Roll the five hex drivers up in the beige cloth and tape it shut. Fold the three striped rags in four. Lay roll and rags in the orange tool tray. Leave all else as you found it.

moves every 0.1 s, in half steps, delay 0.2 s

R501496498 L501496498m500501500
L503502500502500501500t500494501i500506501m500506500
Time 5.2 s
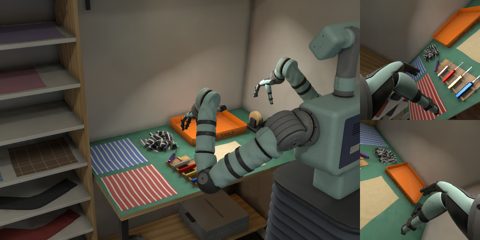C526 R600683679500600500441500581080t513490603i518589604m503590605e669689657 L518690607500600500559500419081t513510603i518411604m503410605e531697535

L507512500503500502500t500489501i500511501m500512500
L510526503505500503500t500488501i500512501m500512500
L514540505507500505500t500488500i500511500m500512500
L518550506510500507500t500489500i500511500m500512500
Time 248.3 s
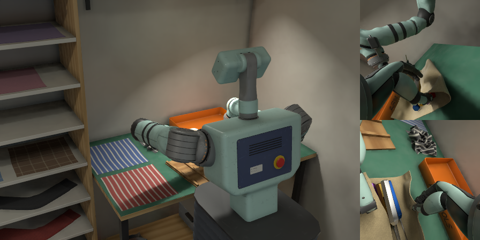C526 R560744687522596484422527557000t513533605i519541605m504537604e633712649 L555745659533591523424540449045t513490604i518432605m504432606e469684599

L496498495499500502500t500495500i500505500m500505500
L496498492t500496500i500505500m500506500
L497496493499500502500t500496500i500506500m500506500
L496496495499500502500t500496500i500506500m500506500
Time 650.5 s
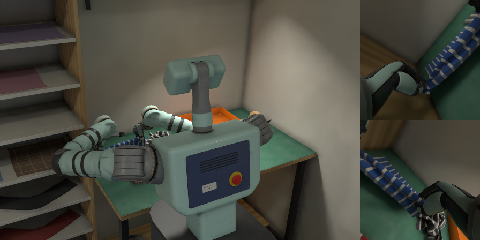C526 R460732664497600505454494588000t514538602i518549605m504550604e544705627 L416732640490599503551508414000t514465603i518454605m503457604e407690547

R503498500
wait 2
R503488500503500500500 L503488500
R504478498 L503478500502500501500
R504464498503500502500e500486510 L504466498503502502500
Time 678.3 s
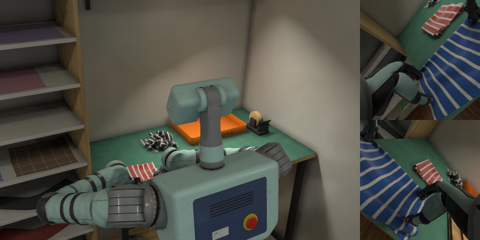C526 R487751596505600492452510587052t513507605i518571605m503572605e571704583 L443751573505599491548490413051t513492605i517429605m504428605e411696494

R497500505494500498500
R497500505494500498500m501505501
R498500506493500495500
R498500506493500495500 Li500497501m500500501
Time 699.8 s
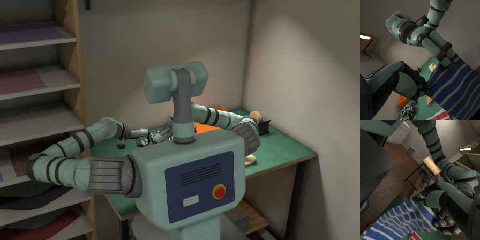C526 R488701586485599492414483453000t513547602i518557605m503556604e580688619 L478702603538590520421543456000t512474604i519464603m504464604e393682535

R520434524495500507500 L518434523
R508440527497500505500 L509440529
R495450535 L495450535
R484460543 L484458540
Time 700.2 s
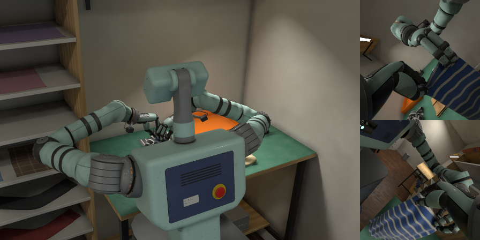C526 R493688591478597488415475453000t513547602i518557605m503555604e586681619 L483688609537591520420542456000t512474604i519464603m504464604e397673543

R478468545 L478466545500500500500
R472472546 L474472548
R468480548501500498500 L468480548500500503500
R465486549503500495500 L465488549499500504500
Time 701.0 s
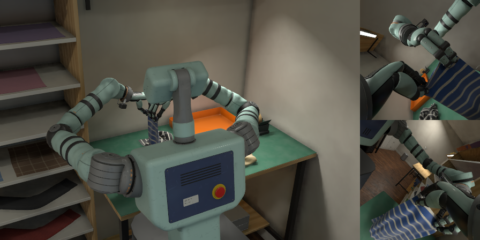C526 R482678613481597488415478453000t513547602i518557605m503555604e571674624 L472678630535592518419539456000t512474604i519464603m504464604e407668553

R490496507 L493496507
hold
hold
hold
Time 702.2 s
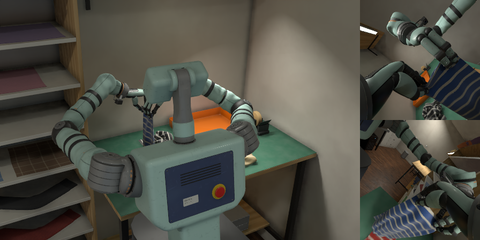C526 R479677617482598490414479452000t513547602i518557605m503555604e568673625 L469678635533593518419538456000t512474604i519464603m504464604e408667554

hold
hold
hold
hold
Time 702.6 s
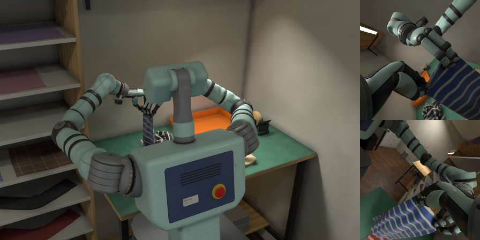C526 R479677617482598490414479452000t513547602i518557605m503555604e568673625 L469677635533593518419538456000t512474604i519464603m504464604e408667554

hold
hold
hold
hold
hold
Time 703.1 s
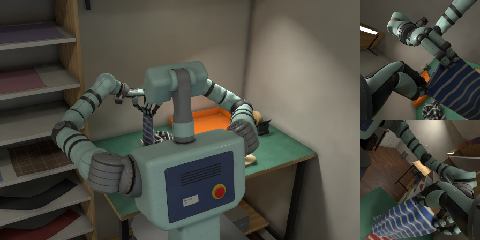C526 R479677617482598490414479452000t513547602i518557605m503555604e568673625 L469677635533593518419538456000t512474604i519464603m504464604e408667554

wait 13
B500497500
B501489500
B502478500
B503467500
B504458500
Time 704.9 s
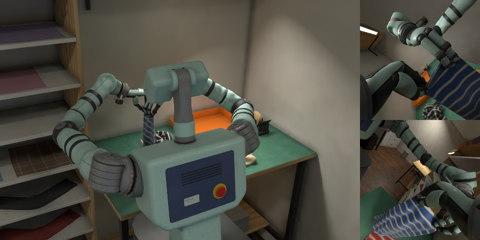C526 R481677619483598490414480452000t513547602i518557605m503555604e572673628 L471677637534592518419538456000t512474604i519464603m504464604e413667557

B505450500
B505443500
B505438500
B506436500
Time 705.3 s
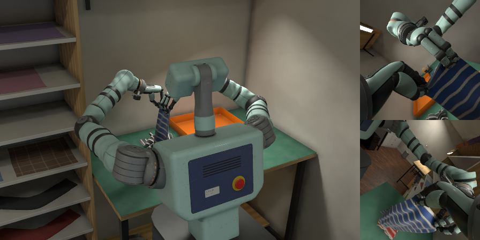C526 R500677632482598490414480452000t513547602i518557605m503555604e590673640 L490677650533593518419538456000t512474604i519464603m504464604e430667569

B506435500
B506436499
R500498497 B506439499
B505443500
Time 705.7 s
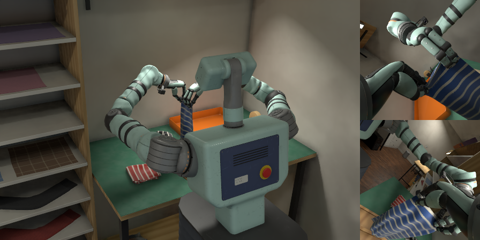C526 R525677649482598490414479453000t513547602i518557605m503555604e614673656 L515677666533593518419537456000t512474604i519464603m504464604e454667585

B504450500
B504459500
B503468500
B502479500
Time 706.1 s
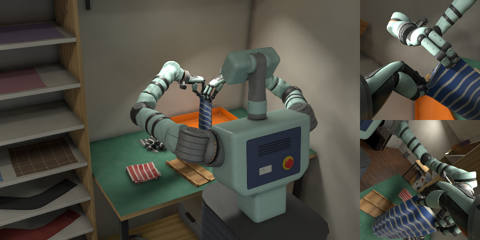C526 R544677661482598490414479453000t513547602i518557605m503555604e632673669 L534677679533593518418537456000t512474604i519464603m504464604e472667598

B501490500
hold
hold
hold
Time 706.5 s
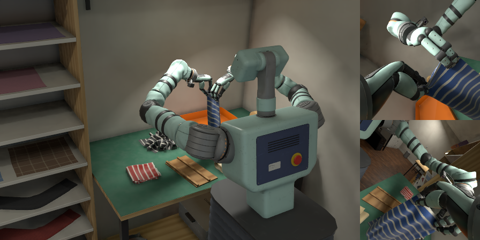C526 R548677664482598490414479453000t513547602i518557605m503555604e637673672 L538677682533593518419537456000t512474604i519464603m504464604e477667601

hold
hold
hold
hold
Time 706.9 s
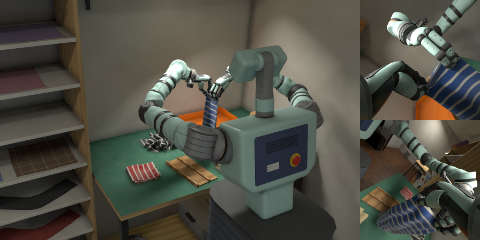C526 R547677664482598490414479453000t513547602i518557605m503555604e637674672 L538677682533593518419538456000t512474604i519464603m504464604e477667601

hold
hold
hold
hold
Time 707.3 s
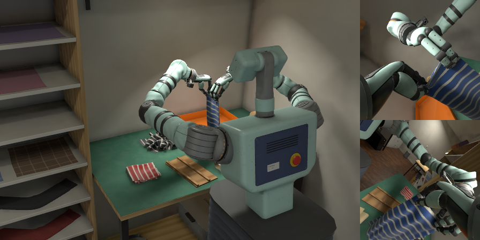C526 R547677664482598490414480453000t513547602i518557605m503555604e637674672 L538677682533593518419538456000t512474604i519464603m504464604e477667601

hold
hold
hold
hold
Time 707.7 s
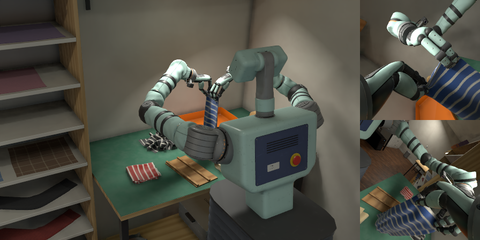C526 R547677664482598490414479453000t513547602i518557605m503555604e637674672 L538677682533593518419538456000t512474604i519464603m504464604e477667601

hold
hold
hold
hold
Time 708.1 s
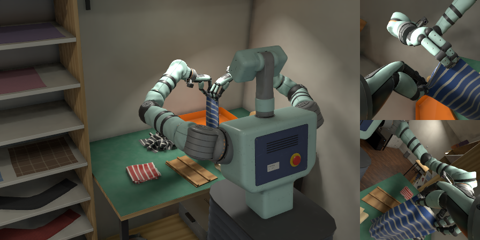C526 R547677664482598490414479453000t513547602i518557605m503555604e637674672 L538677682533593518419538456000t512474604i519464603m504464604e477667601

R496504495 L496504495
R491512491 L491512491
R484522488501500498500 L485522487499500502500
R477530484 L477528484
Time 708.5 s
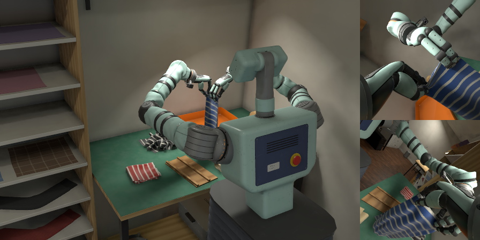C526 R547679664482598490414480453000t513547602i518557605m503555604e636675672 L537679681533593518419538456000t512474604i519464603m504464604e476668601

R474534482502500497500 L474534482498500503500
R474536482 L476536483
R482534484501502498500 L480536486500500503500
R490532490 L490532490500500503500
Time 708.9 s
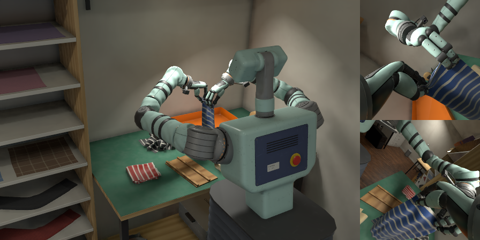C526 R541687661484598491414482452000t513547602i518557605m503555604e632679672 L531687678531594517418535455000t512474604i519464603m504464604e473673597

R504524498 L504524498498500503500
R517518504 L517520504497500505500
R526514511 L528514512497500505500
R533510516 L534510517497500508500
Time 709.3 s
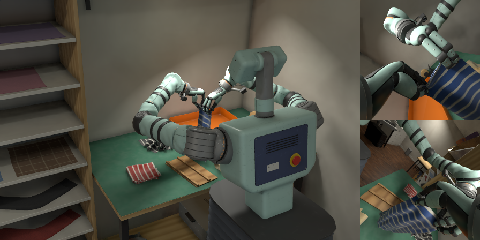C526 R541694660485598491413482453000t513547602i518557605m503555604e634683671 L531694678529594516417533455000t512474604i519464603m504464604e473676597

R534510517501500498500 L537508517497500508500
R534512517 L536510515497500508500
R534518517501500498500 L536518515497500508500
R534526514502500497500 L536524515497500508500
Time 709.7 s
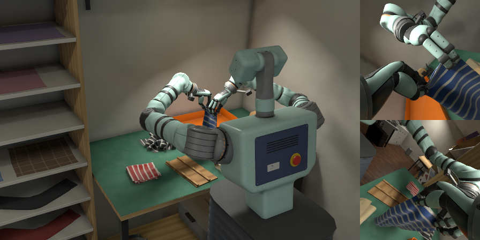C526 R549697665485599492413483453000t513547602i518557605m503555604e641684669 L539697682524596513415527454000t512474604i519464603m504464604e480674602

R531530515 L533528516497498508500
R531530515502500497500 L531530515498498506500
R531532515 L534532514498500506500
R531534515502500497500 L534532514498500506500
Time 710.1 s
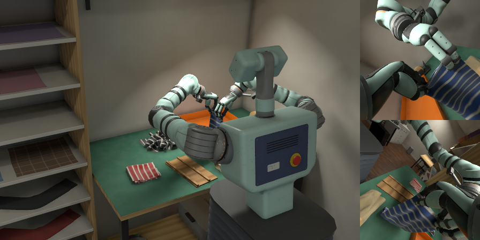C526 R556704669487599493413485453000t513547602i518557605m503555604e647687667 L547704687519598510414521453000t512474604i519464603m504464604e488675607

R531534515502500494500 L534532514497500508500
R531532515502500494500 L532532513497500508500
R531532515 L531532515498500506500
R531532515502500497500 L533532516498498506500
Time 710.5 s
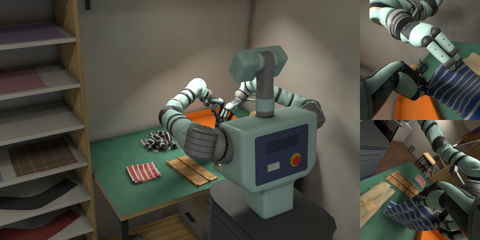C526 R564712673490599494413488453000t513547602i518557605m503555604e653689664 L554712690514599507413515453000t512474604i519464603m504464604e498676611

R530532514503500495500 L532532513498498506500
R528528512 L528528512498500506500
R521520508 L520518509499500504500
R514512505501500498500 L515510503500500503500
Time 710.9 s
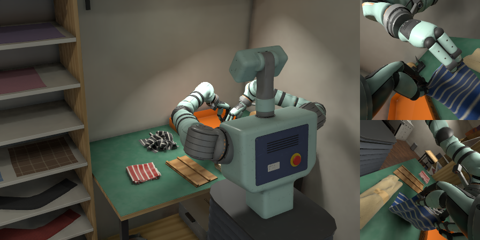C526 R570720676492600495413490452000t513547602i518557605m503555604e657691661 L561720694509599504413510452000t512474604i519464603m504464604e511677615

R504504501 L506504499
hold
hold
hold
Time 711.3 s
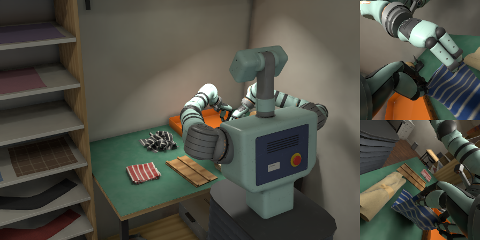C526 R572722677492600496412491452000t513547602i518557605m503555604e659692661 L563722696508600504412509452000t512474604i519464603m504464604e516677615

hold
hold
L499496492
L499494492
hold
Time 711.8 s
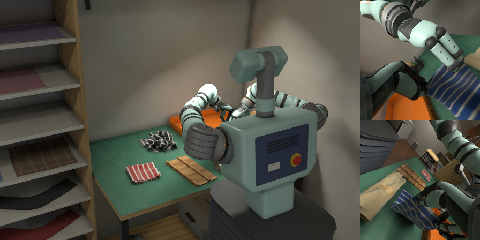C526 R572722677492600496412491452000t513547602i518557605m503555604e659692661 L563722695508600504413509452000t512474604i519464603m504464604e515677615

hold
hold
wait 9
R495500494502498497500 L494502491501498498500
R490506490506496492500 L488506486503496495500
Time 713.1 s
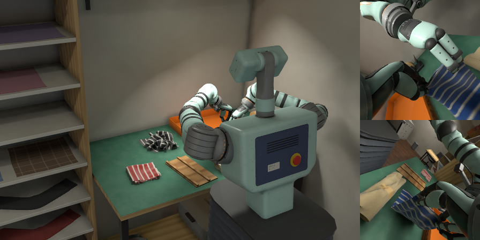C526 R572722677492600496412491452000t513547602i518557605m503555604e659692661 L563721695508600504413509452000t512474604i519464603m504464604e515677615

R483514486509494484500 L477512481505494489500e442524486
R477518481511490481500 L471520475508492486500e430532478
R472520478514490480500 L468524472509490484500
R473522476514492480500 L468524472510492483500
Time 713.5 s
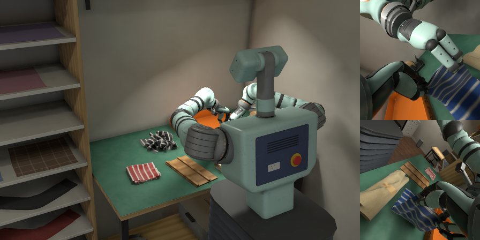C526 R569725675503600501415503448000t513547602i518557605m503555604e653691663 L559725692514599509416517449000t512474604i519464603m504464604e502682612

R475526477513492482500 L470526474510494483500
R475528477512494484500 L470530474510494485500
R473530476510496485500e453518504 L470532474509494487500
R471530475510496485500 L470530474509496487500
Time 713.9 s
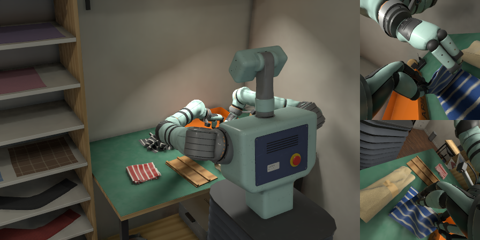C526 R564732671517598512420520444000t513547602i518557605m503556604e644692666 L552732687525595518422531446000t512474604i519464603m504464604e490693603

R473530476509496487500 L471530475509498487500
R475528477511496488500 L471530475508496489500
R476524478510496490500 L475526477507496490500
R477522481506496492500 L478522479507498490500
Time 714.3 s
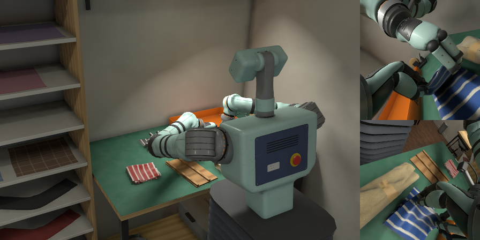C526 R559738667525595518423531444000t513547602i518557605m503556604e637695667 L547738683533591524426541446000t512474604i519464603m504464604e486700596

R478520482506498492500 L479520481507498490500
R481518482507498493500 L479518481506498492500
R481516482506498495500 L479516481505498493500
R483516483505498493500 L481516482505498493500
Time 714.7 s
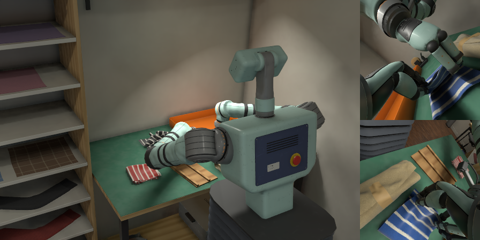C526 R554744663532592524427540444000t513547602i518557605m503556604e629697667 L542743679538587530431549447000t512474604i519464603m504464604e483709588

R484516484503498495500 L484516484505498493500
R488512486504500498500 L488514486
R493508490 L493510490501500498500
R496504495501500498500
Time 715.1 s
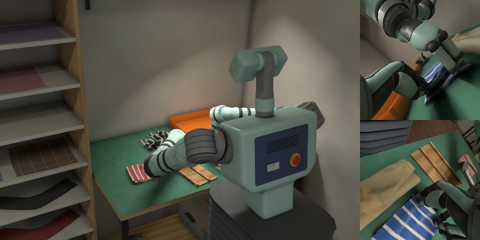C526 R550748660535589528430545445000t513547602i518557605m503556604e622699665 L537748676542584533434554447000t512474604i519464603m504464604e483715581

L501500496
hold
hold
L501496498
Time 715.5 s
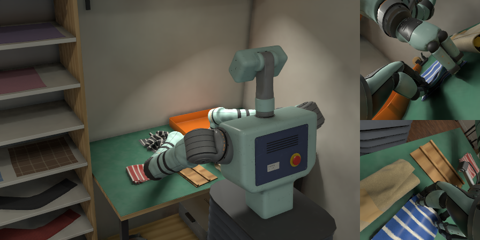C526 R549749660536589528430546445000t513547602i518557605m503556604e621699665 L537749675543584533434554448000t512474604i519464603m504464604e483716581

hold
hold
L502496501
L503496502
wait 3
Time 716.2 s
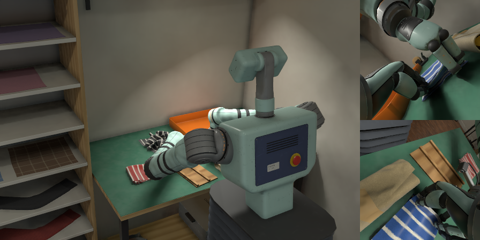C526 R549749660536589528430546445000t513547602i518557605m503556604e621699665 L537749676543584533434554448000t512474604i519464603m504464604e483716581

Rt501507497i500491498m501498500 Lt502488497i498505498m500501499
Rt500493501i500496499m501501500 Lt501496499i499494501m499491501
Rt500476503i500501500m500504501 Lt501505500i499482502m499480501
Rt500475502i500504500m500505501 Lt500509501i499479502m500479501
Li499480500
Rt500488499 Li499488500m500492500
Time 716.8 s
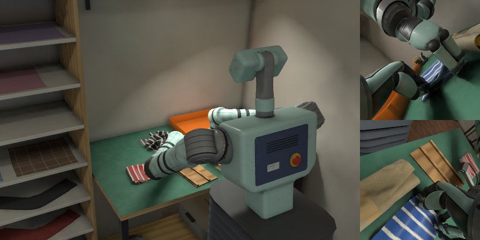C526 R549749660536589528430546445010t513535605i518556605m504558605e621699665 L537749676542584533434554448009t513475604i518455606m503451605e483716581

Rt500493500
Rt500496500 L500498497t500504500i500499500m500498500
hold
hold
